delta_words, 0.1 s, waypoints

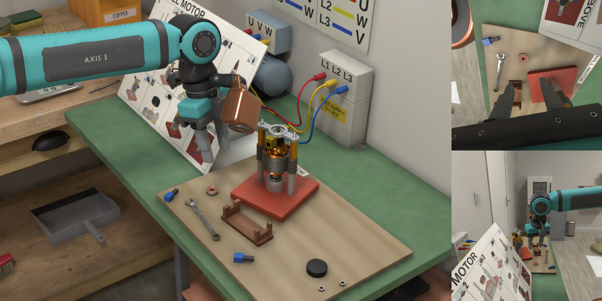R -20 733 1074, 18 98 -12, 55 0 83, 45. Camera 853, 0 56 83, 100 0 0

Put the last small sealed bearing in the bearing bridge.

R left 5 down 45 tipaway 5 ccw 1 tipleft 8
